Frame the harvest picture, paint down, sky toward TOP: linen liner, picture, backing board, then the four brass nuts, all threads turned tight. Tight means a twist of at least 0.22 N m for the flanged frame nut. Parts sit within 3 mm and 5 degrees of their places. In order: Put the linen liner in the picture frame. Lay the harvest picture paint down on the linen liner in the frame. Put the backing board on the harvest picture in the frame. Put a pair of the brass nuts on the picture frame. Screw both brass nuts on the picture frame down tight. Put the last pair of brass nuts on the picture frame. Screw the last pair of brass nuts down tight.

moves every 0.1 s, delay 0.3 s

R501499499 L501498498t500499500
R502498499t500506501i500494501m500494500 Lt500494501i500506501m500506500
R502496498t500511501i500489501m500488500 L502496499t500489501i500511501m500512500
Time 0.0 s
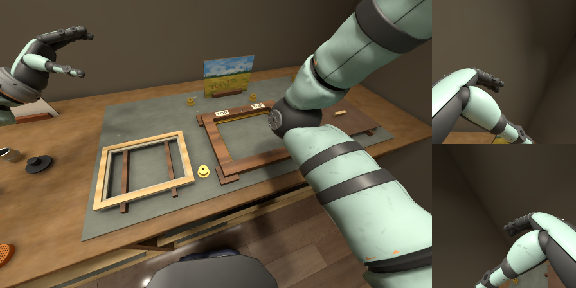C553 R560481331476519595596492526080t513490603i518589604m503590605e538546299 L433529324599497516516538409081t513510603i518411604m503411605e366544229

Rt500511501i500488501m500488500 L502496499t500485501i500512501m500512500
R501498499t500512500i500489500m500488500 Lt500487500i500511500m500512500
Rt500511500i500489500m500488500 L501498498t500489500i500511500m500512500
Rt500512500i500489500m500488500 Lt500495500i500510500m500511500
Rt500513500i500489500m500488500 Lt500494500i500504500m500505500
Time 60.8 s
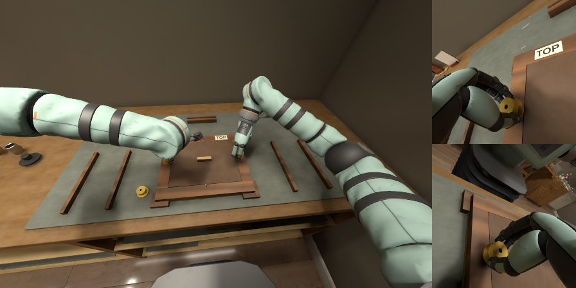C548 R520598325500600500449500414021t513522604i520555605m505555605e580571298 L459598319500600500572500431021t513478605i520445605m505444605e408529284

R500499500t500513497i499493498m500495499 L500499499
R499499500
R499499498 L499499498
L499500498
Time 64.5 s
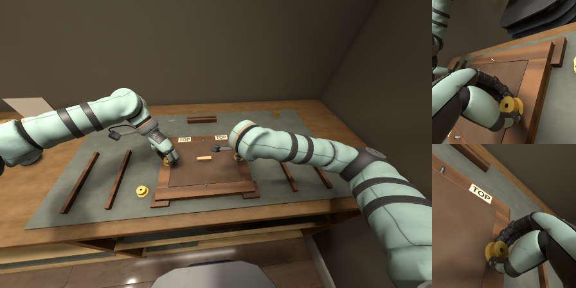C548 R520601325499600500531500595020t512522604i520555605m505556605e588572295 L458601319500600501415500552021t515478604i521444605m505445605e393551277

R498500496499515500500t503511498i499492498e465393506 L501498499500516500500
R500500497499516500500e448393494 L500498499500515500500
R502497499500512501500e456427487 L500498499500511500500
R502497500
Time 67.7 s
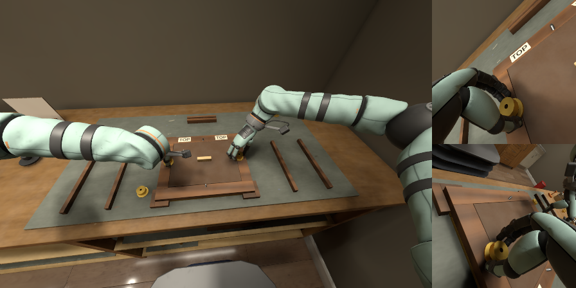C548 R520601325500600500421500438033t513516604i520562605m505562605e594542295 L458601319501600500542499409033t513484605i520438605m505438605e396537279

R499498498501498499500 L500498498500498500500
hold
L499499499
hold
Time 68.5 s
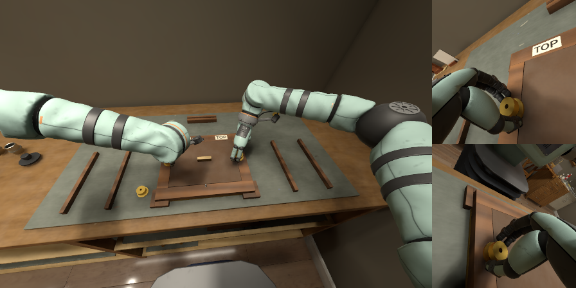C548 R520601325500600500449500414033t513516604i520562605m505562605e584545300 L458601319500600501572500431033t513484605i520438605m505438605e409529285

R500498499500504500500t499500500i500494500m500495500 L500498498500505500500t499500500i500505500m500505500
R500498499500508500500i500495500m501495500 L499499499500508500500i500505500m500505500
R500499499500515500500t500502500i499499500m500499500 L499499499500515500500t500498500i500501500m500501500
R500499499500530500500t501508499i499498499m500498499 L500499498500530500500t501492498i500501499m500502499
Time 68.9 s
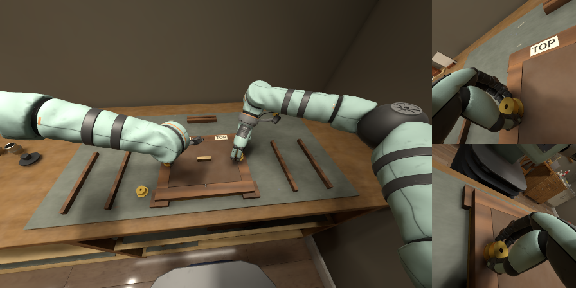C548 R520601325500600500445500416024t513520605i520557605m505557605e585545300 L458601319500600500569500428025t513480605i520443605m505443605e408530285

R500499499500545500500t502513497i499496498m500496498 L501499498500544500500t501486497i499503499m500503498
R501498499500551500500t502515496i499493498m500494497e531488481 L501499499500550499500t501485496i499506498m500506497
R500498499500552500500 L500498499500552499500
R500499499501552500500t503514496i499492498m500493497 L500498499501553500500i499507498m500507497
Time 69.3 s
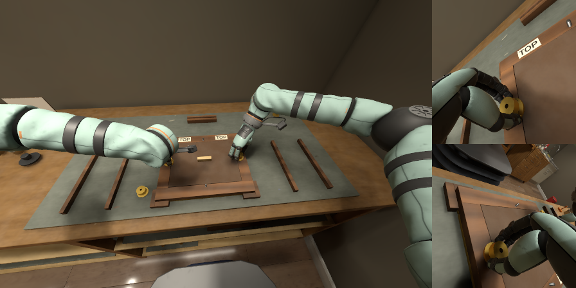C548 R520601325501600500415501448022t512521605i520555605m505556605e594544295 L458601319500600499532500405022t513478604i520444605m505444605e396537279

R501499499501551500500e510469487 L500499499501552500500m500507498
R501498499500547501500 L500499499500548499500
R500498498500542501500e494476498 L500498499499543499500
R500499498500541500500e492485503 L501498499500542500500
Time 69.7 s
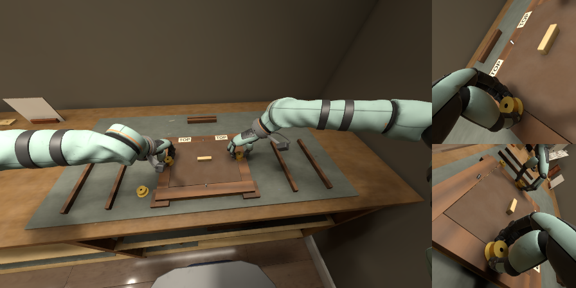C548 R521602326502600500403502523020t512522604i521555605m506556605e603534288 L458602319499600500456500410021t514478604i520444605m505444605e383541267

R500498499500544500500 L501498499500544500500
R500498500501548500500 L501498499499547499500
R500498500501551500500 L501498499499550499500t498487496
R500498500501552500500 L501498498500552500500
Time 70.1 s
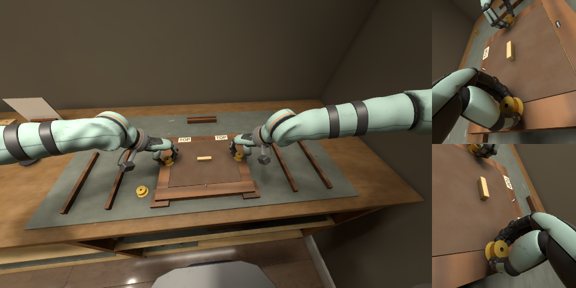C548 R521601325500600499436501577020t512523604i521555605m506556605e600526288 L458601319499600501410499456021t514478604i520444605m505445605e381542265

R500498500501553499500e452487521 L501498498499553500500e530512528
R500498499500553498500 L501498498499553500500
R500498499500552498500t504514497i498492498m499493498 L501498498499553500500
R500498499500546498500e444475505 L501498498500546501500
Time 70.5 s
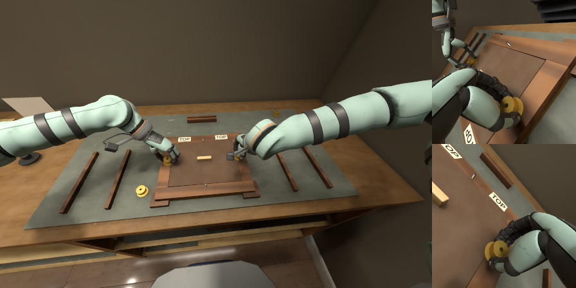C548 R520601325498600499509501600020t512522604i521555605m506556605e586524296 L458601319500600501405499530021t514478604i520444605m505444605e389550274

R500498499501527498500 L501498499500527501500
R500497499
R501498499500501499500
hold
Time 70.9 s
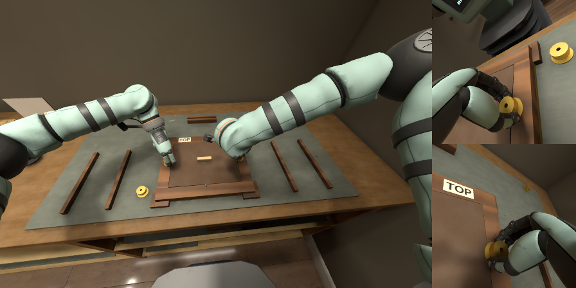C548 R521602325499600500565500576020t513522605i521555605m505555605e566515298 L458602319501600501440500580021t513477604i520444605m505444606e401551283

Rt502510498i499495499m500496499 Lt500492498i500504499m500505498
R500498500500499500500t500502500i500499500m500499500 L501498499500499500500t500498500i500501500m500501500
R500498500500498500500t500499500i500501500m500501500 L501498499500498500500t500501500i500499500m500499500
R500498499500496500500t500499500i500502500m500502500 L501498498500497500500t500501500i500498500m500498500
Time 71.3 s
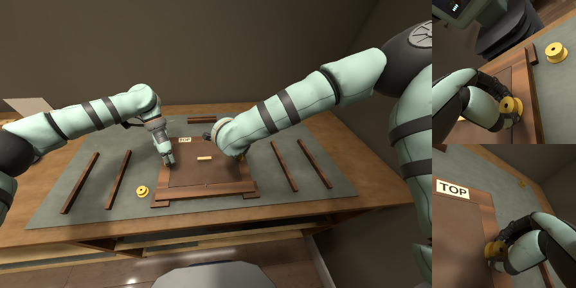C548 R521602325500600500566500576021t514522605i521555606m505555605e566515298 L458602319500600501441500581021t513478604i520444605m505444606e402551283

R500499499500494500500t500499500i500502500m500502500 L501498499500495500500t500502500i500498500m500498500
R500499499500491500500t500498500i500503500m500503500 L500498499500491500500t500502500i500497500m500497500
R501498499500483500500t500495500i500506500m500505500 L500498498500483500500t500504500i500496500m500496500
R501498499500467500500 L500499498500467500500t500503500m500496500e478498485
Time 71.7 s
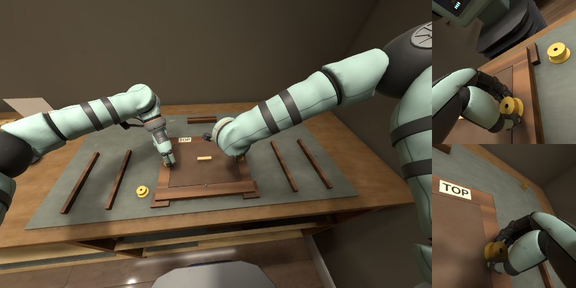C548 R521602326499600500562500578024t513520605i521557606m505557606e567516298 L458602319500600500438500578025t513480604i520443605m505443606e401551283

R500499498500454500500t500498500i499503500e546518493 L501499499500454500500
R500499498500449500500 L501498499500448500500
R501499499500448500500 L500498499500447500500
R501499499500447501500e542511481 L500499499501448500500
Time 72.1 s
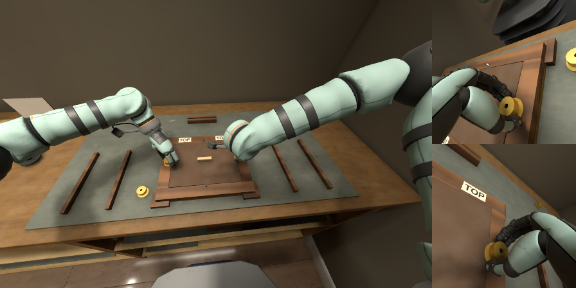C548 R520602326500600500520500598034t513516605i521562606m505562606e581520297 L459602319499600500409499541032t513483604i520439605m506438606e392550276

R501499499500449501500 L500499500501450500500
R501498499500456501500 L500498499501456499500
R500499499499461501500e501489494 L500498498500462499500
R500498500500464501500e497490498 L500499499500464499500
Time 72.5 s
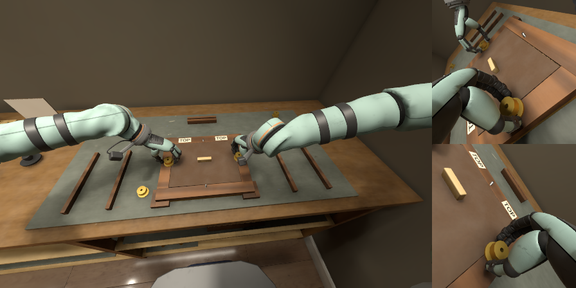C548 R520602326501600500445501583033t513516605i520562606m505562606e598525290 L458602320498600500406498465033t513483604i520438605m506438606e382543267

R500498501501466501500e503510501 L500499500500465500500
R500498501501466500500e511533503 L500497500500466500500
R500499499500464500500 L501498499501464500500
R501498498500457500500 L501498499501457500500
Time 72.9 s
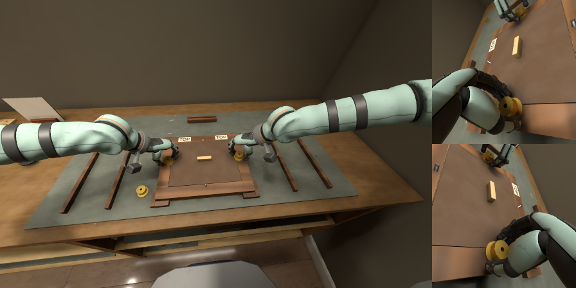C548 R521601326501600500409501542033t513516605i520562606m505562606e600523287 L459601319499600500439499421033t513483604i520438605m506438606e382538266

R500498497500450500500 L500499500500450500500
R499499498499447501500 L500499500500448500500
R499499498499447500500 L500499499500448500500e542484530
R499498498500448500500e463518521 L500498499500447501500
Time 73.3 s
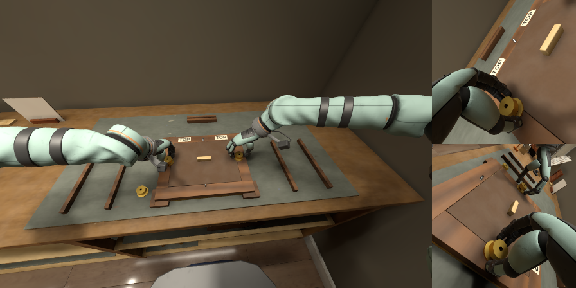C548 R521601326501600501401501490033t513516605i520562606m505562606e601535290 L458601319500600500488500401033t513483604i520438605m506438606e385538270

R499498498501455500500 L500497498500453501500
R500499498501474499500 L500498498500473501500
hold
R499498498500499499500
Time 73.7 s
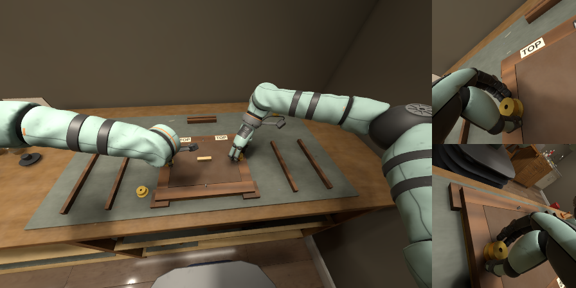C548 R520601325499600500442500418033t513516605i520562606m505562606e586546299 L458601319501600500567500426033t513483604i520438605m506438606e407530284

hold
hold
hold
R500499499500501500500t500504500i500497500m501498500 L500499499500501500500t500498500i500501500m500502499
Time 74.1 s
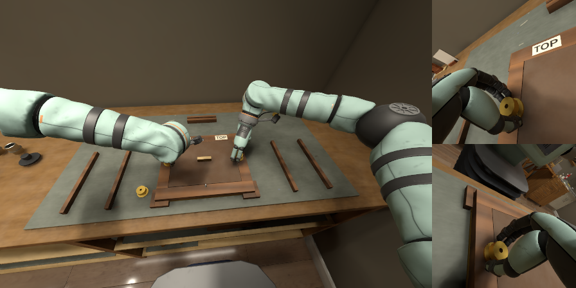C548 R520601325500600500449500414033t513516605i520562606m505562606e584545300 L458601319500600500572500431033t513483604i520438605m506438606e409529285

R500499499500502500500t500508500i500493500m501494500 L500498499500502500500t500494500i500505500m500506499
R500499498500504500500 L500498499500503500500m500506500
R500499498500505500500t500507499i500493499m500494499 L500499498500505500500t500495500i500505500
R500499499500508500500t500501499i500493499m500499499 L500499498500509500500t500501500i500505500m500505500
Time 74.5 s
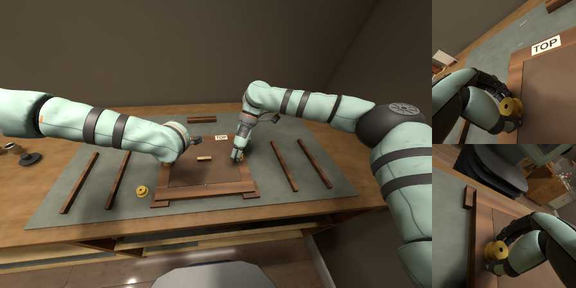C548 R520601325500600500447500415028t513519605i520560606m506560606e584546300 L458601319500600500571500430030t513482604i520440605m505440605e409529285

R500498499500515500500t500506498i500497499m499498499 L499499499500515500500i500505500m500501500
R500498499501530500500t501511498i499495499m499495499 L499499499500529500500t500496499i500501499m500502499
R500499499501544500500t502516496i499493498m499493498e530493484 L501499498500544499500t500489498i499502499m500503499
R500498499500551500500m500494498 L501499498500551499500t500485496i499505498m500506497
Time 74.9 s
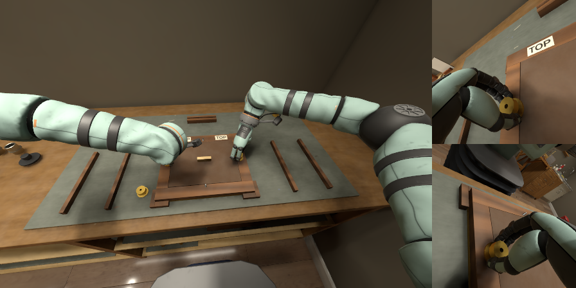C548 R520601325500600500436500423023t512521605i521555606m506557605e588546299 L458601319500600500560500420024t513481605i520445606m505444606e405531283

R500498499500552500500t502515496i498492498m500494498 L499499499500552500500i499507498m500507497
R500499499500552500500t503515496 L499499499500553500500m500508497e468507471
R500499500500551500500m500493498e509469488 L499499499500552499500t499488497
R500499500501547501500 L499499499500547499500
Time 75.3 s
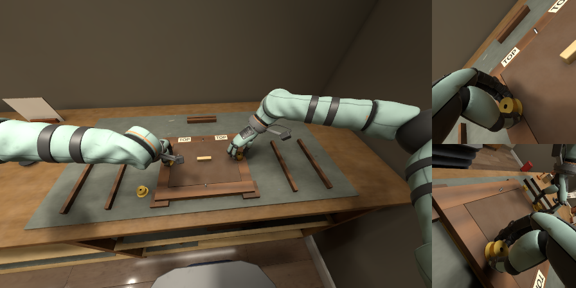C548 R521602325501600500401501485020t512523605i521555606m505556605e601541291 L458602319499600499494499400021t514478604i520445605m505444605e388539273

R500499499500542501500e494475498 L499498500500543499500
R500499498500541500500 L500498500500542499500
R500499499500545500500 L500498500500544499500
R500499500501548500500e483501513 L500498500500547499500
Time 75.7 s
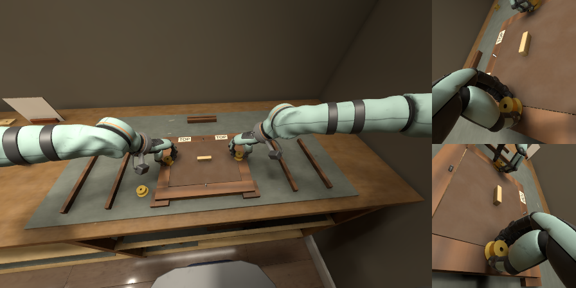C548 R521602325500600499415501553020t513523605i520556606m505556605e602528287 L458602319498600500429499430021t514477604i521445605m506444605e381539265

R500498500501550500500 L500498500499550499500
R500498500501552500500i498490497m500493497 L500498500499551499500
R500499500500553500500e452488521 L501498500499552499500
R500499500500553499500 L501498499500553500500t497488497
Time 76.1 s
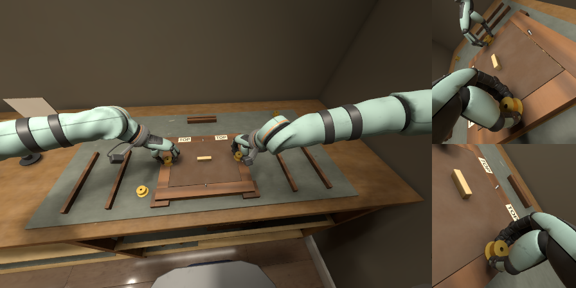C548 R520602325500600499469501595020t513523605i520556606m505556606e596527292 L458602319499600501400499492021t515478604i521445605m506444605e384545269

R500498500500553498500 L501498499500553500500
R500498499500546499500e442472504 L502498500499546500500
R501498499500526499500 L502498500500526500500
R501498499500509499500 L502498499500509501500
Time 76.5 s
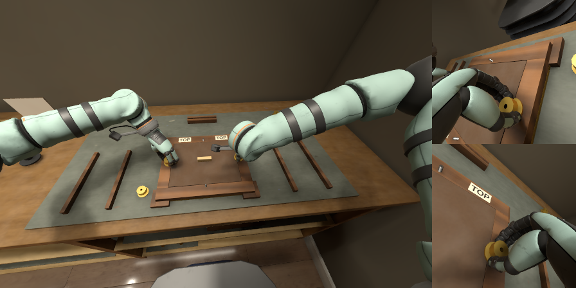C548 R521602326499600500546501589020t513522605i520555606m505556605e575521299 L458602319500600501424499565021t514478604i521445605m506444605e397551280

hold
hold
R501498499500499499500t502510498i499494499m500496499 L502498499500499500500t498492498i499504499m500505498
R501498499500498500500t500502500i500499500m500499500 L502498499500498500500t500498500i500501500m500501500
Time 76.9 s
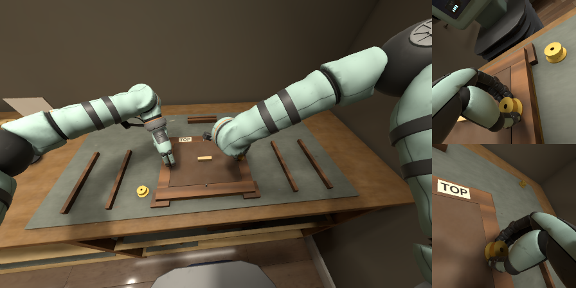C548 R521602325499600500566500575020t512523605i520555606m505556605e566515298 L458602319500600501441500581021t514478604i521445605m506444605e402550283

R501498499500497500500t500499500i500501500m500501500 L502498499500496500500t500501500i500499500m500499500
R501499499500495500500t500499500i500501500m500501500 L502498499500495500500t500501500i500498500m500498500
R501499499500491500500t500498500i500502500m500502500 L501498499500491500500t500502500i500498500m500498500
R500499499500485500500t500498500i500503500m500503500 L501498499500485500500t499502500i500498500m500497500
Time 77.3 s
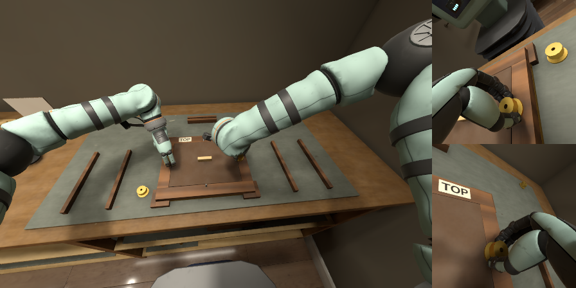C548 R521602325500600500564500577022t512522605i520556606m505556605e566515298 L458602319500600501440500580022t514479605i521445605m506444605e402550283

R500499499500471500500t500495499i500506499m500506499 L501498498500471500500t499504500i500496500m500496500e481497488
R500498499500456500500i500504499m500505499e545517494 L501498498500456500500
R501498498500449500500t500498500m500502500 L500499499500449500500t499502500
R501498498500448501500e551516484 L500498499500448500500i499498500
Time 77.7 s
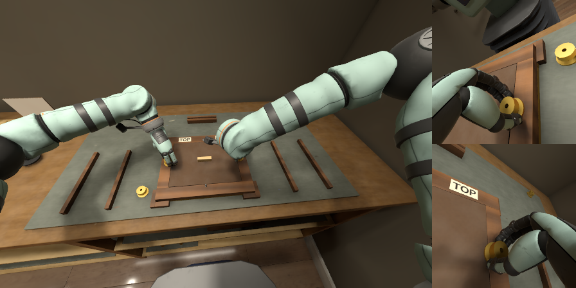C548 R520602325500600500541500591028t513518605i520559606m505560605e574517297 L459601319500600501420499561029t514482605i521442605m506440605e396550279

R501499499500448501500 L500499499500448499500
R501499500500448501500 L500499499501448499500
R501499499500454501500 L500498499500454499500
R501499499500460501500e504487492 L500498499500461499500
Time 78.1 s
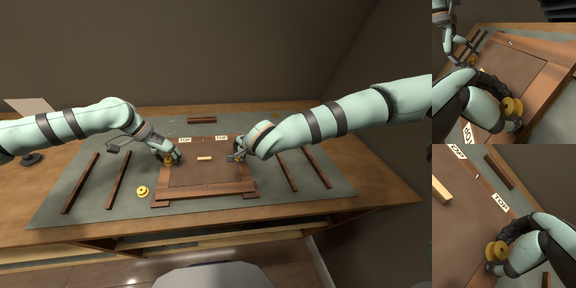C548 R520602326501600499466501594033t513516605i520562605m505562605e594524292 L458602319499600500401499487033t513484605i520438605m506438605e384545269

R500499499500464501500 L500499499500464500500
R499498501501466500500e502506501 L500498499500466500500
R499498501501467500500e510529503 L500498499501467500500
R501498499500466500500e510539505 L501498500501466500500
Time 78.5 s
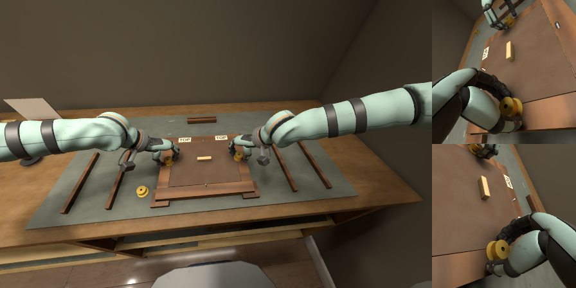C548 R520602325501600499417501555033t513516605i520562605m505562605e598521288 L458602319499600500427499431033t513484605i520438605m506438605e382537266

R501498498500460500500 L501498500500460500500
R501499498499452501500 L501498500500452500500
R499499498499448501500 L500498499501448500500
R499498498500447501500e468516522 L499499499500447500500
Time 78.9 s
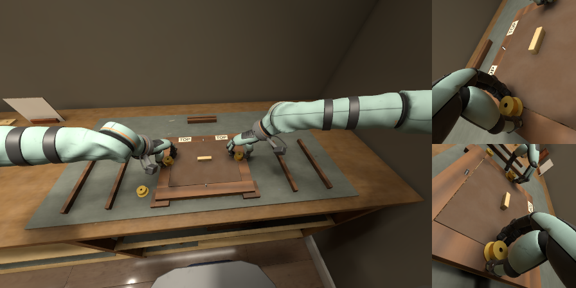C548 R521602326502600500400502505033t513516605i520562605m505562605e601534289 L458602319500600500473499404033t513484605i520438605m506438605e385537269

R499498498500448500500e464516521 L500499499500448500500e547480529
R499498498500450499500 L500498498500450501500
R500499498501467499500 L500498498500467501500
R500498499501488499500 L500498498500487501500
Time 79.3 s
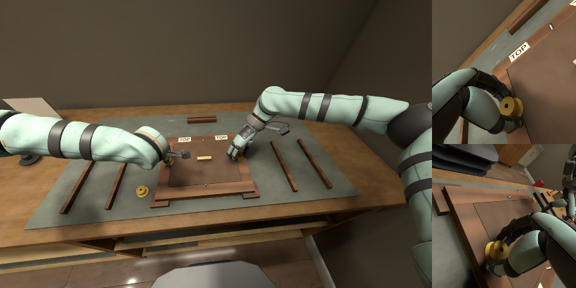C548 R520602325500600500426500433033t513516605i520562605m505562605e590543297 L458602319501600500548500413033t513484605i520438605m506438605e401532281

hold
hold
hold
hold
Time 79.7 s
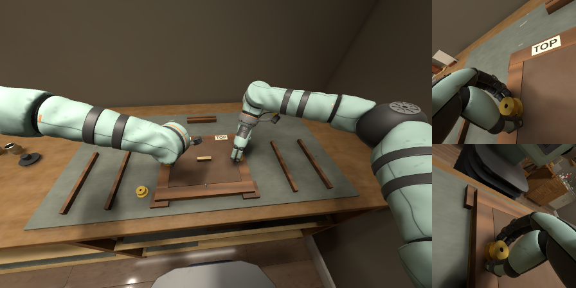C548 R520601325500600500449500414033t513516605i520562605m505562605e584545300 L458601319500600501572501431033t513484605i520438605m506438605e410527285

L500499500
R499499499
hold
L499499499
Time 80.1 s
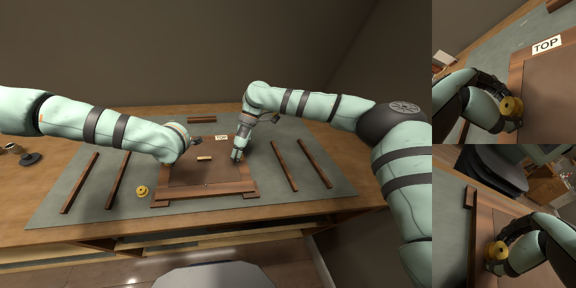C548 R520602325500600500448501414033t513516605i520562605m505562605e584545300 L458602319500600501572501431033t513484605i520438605m506438605e410527285

hold
hold
R500498499500501500500t500507499i500496500m500495500 L500498499500501500500t499494500i500504500m500505500
R500498498500502500500 L500498499500502500500
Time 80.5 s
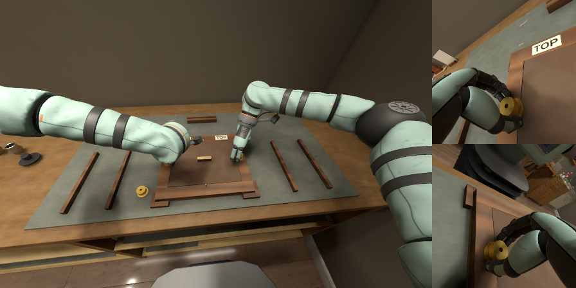C548 R520602325500600501448501414033t513516605i520562605m505562605e584545300 L458602319500600501572500431033t513484605i520438605m506438605e410528285

R500499498500503500500i500496500m500495500 L500499498500503500500t500494500i500504500m500505500
R500499499500505500500t500499500i500496500m500495500 L500499498500505500500t500499500i500504500m500505500
R500498499500508500500i500496500m500495500 L500498499500508500500i500504500m500505500
R499498498500514500500i500496500m501500500 L499499499500515500500i500504500m499500499
